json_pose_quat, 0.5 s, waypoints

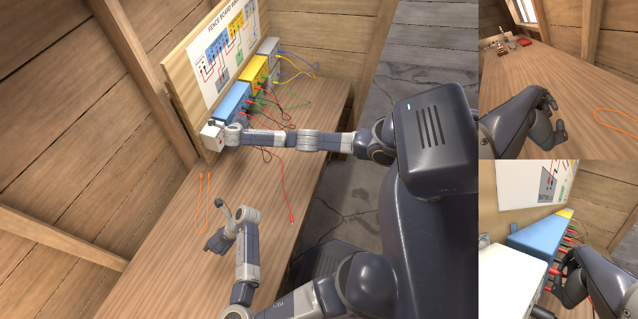R 699 -301 186, 40 -24 -88, -1 -97 26, 0, tips 18 38 106, 18 58 108, 6 45 63, -10 43 56, -22 42 51. L 555 197 114, 42 -13 -90, -30 -95 0, 10, tips 18 -29 106, 17 -65 108, 7 -43 74, -10 -40 66, -21 -39 59. Base. Camera 201 354 1047, 37 -46 -81, -89 -43 -16
{"right": {"position": [0.699, -0.301, 0.186], "rotation": [0.128, 0.970, 0.020, 0.203], "gripper": 0.000, "thumb": [0.018, 0.038, 0.106], "index": [0.018, 0.058, 0.108], "middle": [0.006, 0.045, 0.063], "ring": [-0.010, 0.043, 0.056], "little": [-0.022, 0.042, 0.051]}, "left": {"position": [0.555, 0.197, 0.114], "rotation": [0.035, 0.963, -0.148, 0.222], "gripper": 0.010, "thumb": [0.018, -0.029, 0.106], "index": [0.017, -0.065, 0.108], "middle": [0.007, -0.043, 0.074], "ring": [-0.010, -0.040, 0.066], "little": [-0.021, -0.039, 0.059]}, "base": [0.000, 0.000, 0.000]}

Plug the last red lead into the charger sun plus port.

{"right": {"position": [0.696, -0.302, 0.188], "rotation": [0.129, 0.970, 0.018, 0.204], "gripper": 0.005, "thumb": [0.018, 0.032, 0.106], "index": [0.018, 0.063, 0.108]}, "left": {"position": [0.554, 0.197, 0.114], "rotation": [0.035, 0.963, -0.149, 0.222], "middle": [0.007, -0.044, 0.075], "ring": [-0.010, -0.040, 0.065]}, "base": [-0.001, 0.000, -0.001]}
